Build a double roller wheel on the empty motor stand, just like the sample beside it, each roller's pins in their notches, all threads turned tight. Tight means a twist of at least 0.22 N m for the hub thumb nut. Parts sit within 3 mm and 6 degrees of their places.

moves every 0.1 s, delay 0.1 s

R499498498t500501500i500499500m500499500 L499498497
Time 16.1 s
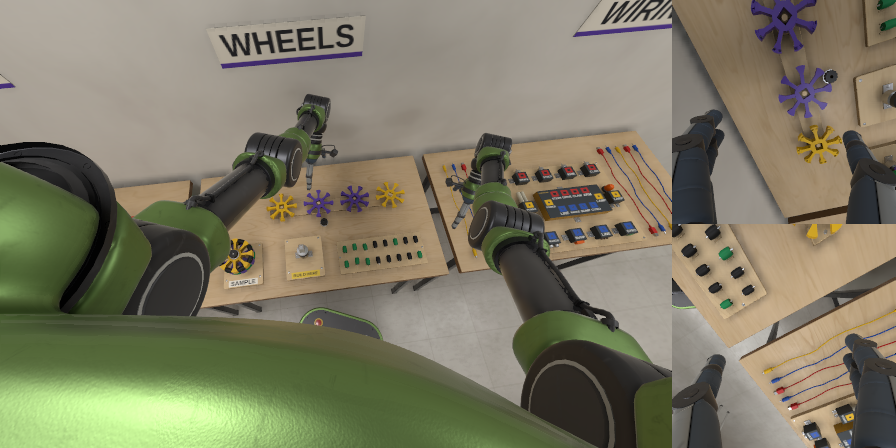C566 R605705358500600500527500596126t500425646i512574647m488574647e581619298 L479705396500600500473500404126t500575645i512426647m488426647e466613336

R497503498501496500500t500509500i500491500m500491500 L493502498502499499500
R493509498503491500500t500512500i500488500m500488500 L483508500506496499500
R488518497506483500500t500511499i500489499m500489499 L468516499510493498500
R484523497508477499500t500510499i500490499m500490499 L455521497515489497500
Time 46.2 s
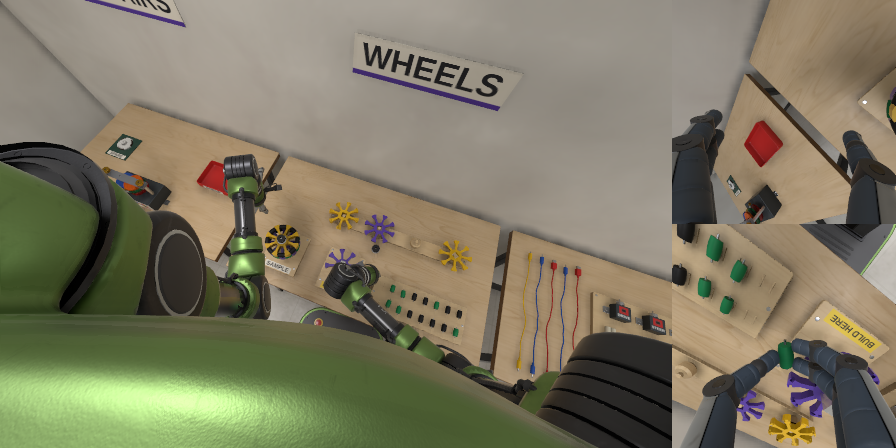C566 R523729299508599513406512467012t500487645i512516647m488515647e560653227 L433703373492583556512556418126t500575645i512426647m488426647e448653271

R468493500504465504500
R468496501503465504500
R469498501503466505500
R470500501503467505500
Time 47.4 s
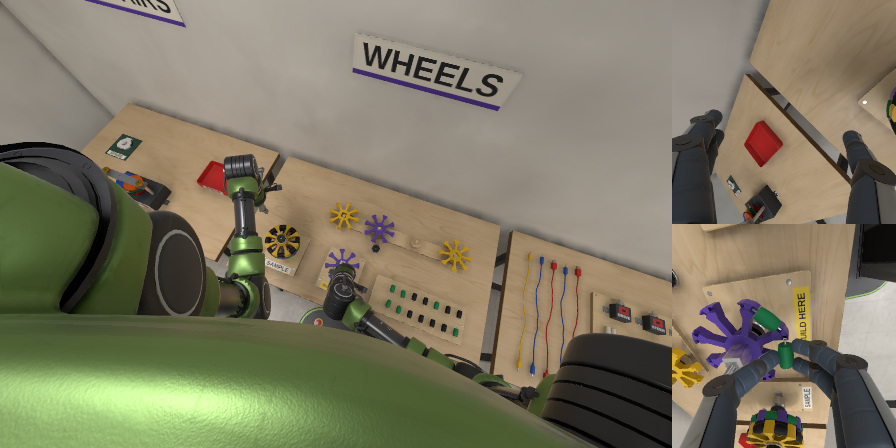C566 R500730300485597518458511410012t500487645i512516647m488515647e566652224 L433703373492583556512556418126t500575645i512426647m488426647e448653271

R499500500500499500500
R499500501500498500500
R499501501
R499501500
R500503499
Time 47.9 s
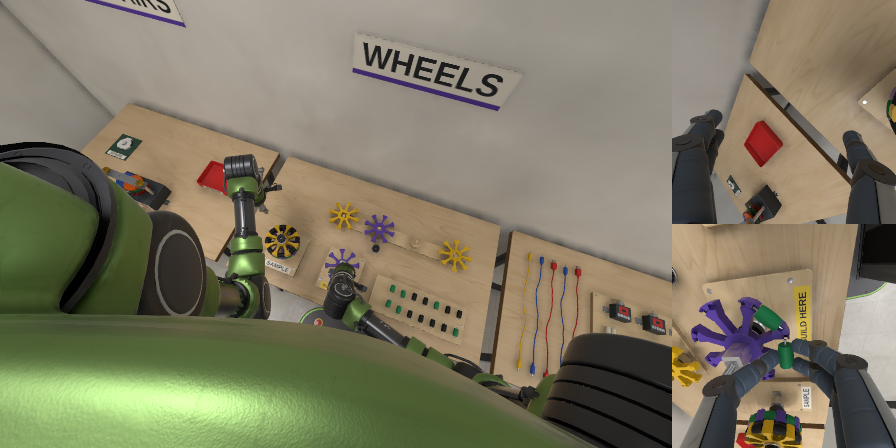C566 R500731301485597518460510409012t500487645i512516647m488515647e566652224 L433703373492583556512556418126t500575645i512426647m488426647e448653271

R501503499
R502503498
R501503499499500498500
R500503499498500494500
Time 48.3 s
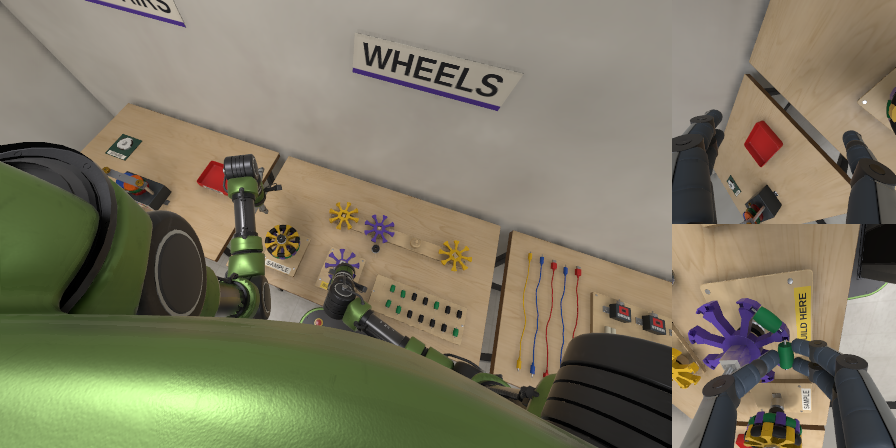C566 R500732301485597518460510409012t500487645i512516647m488515647e566652224 L433703373492583556512556418126t500575645i512426647m488426647e448653271

R498503500496500491500
R498503500495500489500
R497503500495500489500
R498504500496500489500
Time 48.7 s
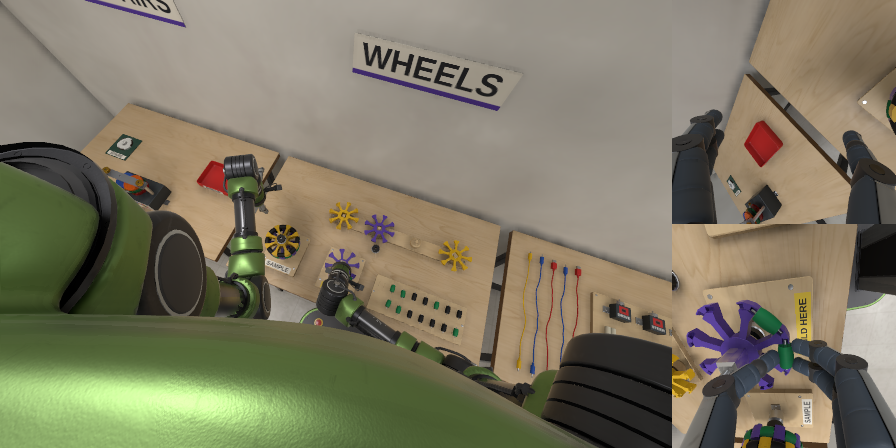C566 R500733301495599513461510408012t500487645i512516647m488515647e562653227 L433703373492583555512556418126t500575645i512426647m488426647e448653271

R498503499497500492500i500492497
hold
hold
hold
